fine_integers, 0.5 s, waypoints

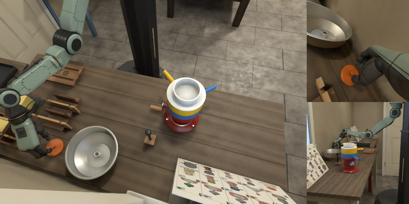R 730 352 68, -1 -1 -100, 48 87 -1, 36, tips 20 29 149, 31 84 150, 8 84 150, -13 48 80. Base. Camera 476 863 847, -27 -38 -88, -74 67 -6
72971,35237,6796,-7843,-30327,130,3606,1965,2866,14889,3065,8394,14973,821,8370,14968,-1345,4838,7985,0,0,0

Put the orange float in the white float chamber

72842,35335,3176,-7874,-30443,198,3639,1976,2836,14895,3063,8393,15012,817,8345,15030,-1343,4838,7995,1,0,0
